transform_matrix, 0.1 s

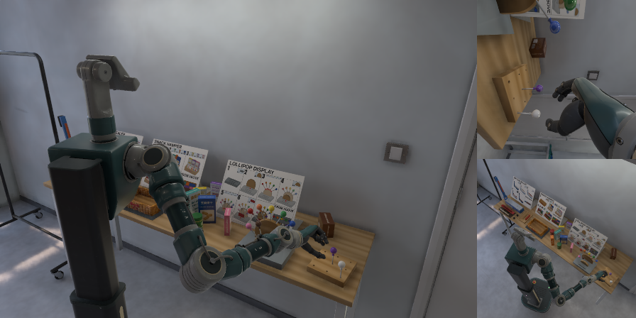R 233 -700 152, 7 -80 -60, 96 -10 25, 48, tips 15 16 124, 24 79 125, 6 79 126, -10 40 66, -21 39 60. Base. Camera -787 -573 884, 92 17 -36, 18 -98 1
matrix: 0.258 0.963 0.072 0.233 0.592 -0.099 -0.800 -0.700 -0.763 0.249 -0.596 0.152; gripper: 0.048; thumb: 0.015 0.016 0.124; index: 0.024 0.079 0.125; middle: 0.006 0.079 0.126; ring: -0.010 0.040 0.066; little: -0.021 0.039 0.060
base: 0.000 0.000 0.000

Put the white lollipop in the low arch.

matrix: 0.258 0.963 0.072 0.234 0.591 -0.098 -0.801 -0.731 -0.764 0.249 -0.594 0.134; thumb: 0.015 0.015 0.124; middle: 0.006 0.079 0.125; little: -0.021 0.039 0.059
